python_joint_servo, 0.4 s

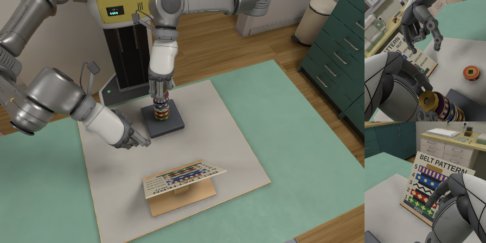R joints 72 49 -46 69 -84 64 -160, 736 -98 994, -19 48 -85, 94 34 -1, 43, tips 12 10 131, 16 92 132, 7 47 80, -11 43 71. L joints 87 45 -63 118 65 -81 66, 621 -2 1004, 2 1 -100, -90 43 -1, 33, tips 14 -24 134, 26 -73 136, 6 -73 135, -11 -47 60. Torso joints 581. Base. Camera 1077 -111 1561, -49 20 -84, 34 94 3
right.servo_j([1.254, 0.849, -0.794, 1.207, -1.463, 1.118, -2.798])
right.gripper.move(0.043)
right.move_thumb(0.012, 0.010, 0.131)
right.move_index(0.016, 0.092, 0.132)
right.move_middle(0.007, 0.047, 0.080)
right.move_ring(-0.011, 0.043, 0.071)
left.servo_j([1.520, 0.790, -1.107, 2.059, 1.128, -1.421, 1.159])
left.gripper.move(0.033)
left.move_thumb(0.014, -0.024, 0.134)
left.move_index(0.026, -0.073, 0.136)
left.move_middle(0.006, -0.073, 0.135)
left.move_ring(-0.011, -0.047, 0.060)
torso.move(0.581)
base.move(0.000, 0.000, 0.000)

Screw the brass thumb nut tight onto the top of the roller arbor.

right.servo_j([1.253, 0.850, -0.794, 1.208, -1.463, 1.118, -2.797])
left.servo_j([1.515, 0.801, -1.098, 2.081, 1.137, -1.427, 1.180])
left.gripper.move(0.048)
left.move_thumb(0.013, -0.017, 0.133)
left.move_index(0.025, -0.084, 0.135)
left.move_middle(0.006, -0.084, 0.135)
left.move_ring(-0.011, -0.045, 0.065)
